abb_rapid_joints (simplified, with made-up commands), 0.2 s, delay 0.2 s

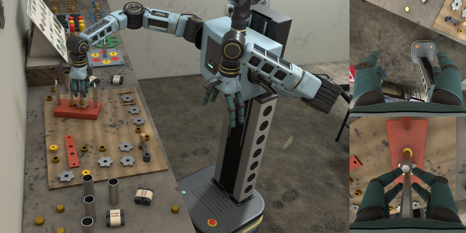R joints 102 50 -113 70 -78 80 -34, 563 -370 122, 1 0 -100, -63 -78 0, 16, tips 19 -16 131, 19 16 131, -19 16 131, -19 -17 131. L joints 138 66 -104 109 -61 112 -44, 376 294 364, 0 0 -100, 0 -100 0, 112, tips 19 66 131, 19 -66 131, -19 -66 131, -19 66 131. Torso joints 642. Base. Camera 1104 984 1051, -50 -64 -59, -81 58 6
T_ROB_R: MoveAbsJ [102.1,50.5,-112.8,70.1,-78.5,79.5,-33.9], v10, fine, tool0;
T_ROB_R: g_MoveTo 16.4;
T_ROB_R: Set_thumb [18.6,-16.2,131.2];
T_ROB_R: Set_index [18.6,16.5,131.3];
T_ROB_R: Set_middle [-18.6,16.2,131.3];
T_ROB_R: Set_ring [-18.6,-16.6,131.2];
T_ROB_L: MoveAbsJ [138.3,66.3,-103.6,109.1,-61.0,112.4,-43.7], v10, fine, tool0;
T_ROB_L: g_MoveTo 111.7;
T_ROB_L: Set_thumb [18.6,66.1,131.0];
T_ROB_L: Set_index [18.6,-66.1,131.1];
T_ROB_L: Set_middle [-18.6,-66.1,131.1];
T_ROB_L: Set_ring [-18.6,66.1,131.0];
Set_torso [641.5];
Set_base [0.0,0.0,0.0];

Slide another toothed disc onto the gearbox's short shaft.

T_ROB_R: MoveAbsJ [110.2,50.8,-109.6,69.8,-77.1,90.8,-32.6], v300, fine, tool0;
T_ROB_R: g_MoveTo 52.1;
T_ROB_R: Set_thumb [18.6,-34.2,131.2];
T_ROB_R: Set_index [18.6,34.4,131.3];
T_ROB_R: Set_middle [-18.6,34.2,131.3];
T_ROB_R: Set_ring [-18.6,-34.6,131.2];
